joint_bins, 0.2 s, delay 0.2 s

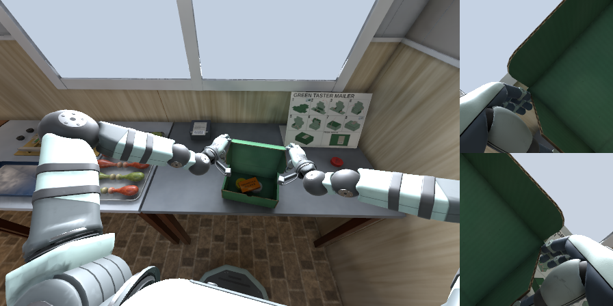R joints 111 42 47 119 10 51 -50, 571 -124 192, 46 16 -87, 87 11 48, 79, tips 12 -7 104, 19 85 105, 4 85 105, -11 85 102. L joints 114 39 42 119 5 52 -48, 571 120 191, 47 -17 -86, -86 11 -49, 79, tips 12 7 104, 18 -85 105, 2 -84 105, -10 -85 102. Torso joints 766. Base. Camera 132 16 696, 64 14 -76, 21 -98 0

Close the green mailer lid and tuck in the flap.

124 130 117 128 98 123 106 251 128 132 128 122 126 129 128 127 127 128 128 128 126 128 118 128 103 123 110 223 128 127 129 127 129 129 128 128 128 128 128 128 128 128 128 128
